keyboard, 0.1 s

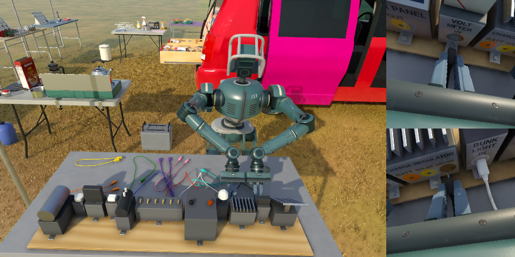R 200 842 762, -2 74 -67, -100 0 4, 12. L 323 844 763, -1 75 -66, -100 1 2, 12. Base. Camera 894, 1 52 85, 100 -2 0

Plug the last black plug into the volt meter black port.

R> s3 x12 L> s2 x12
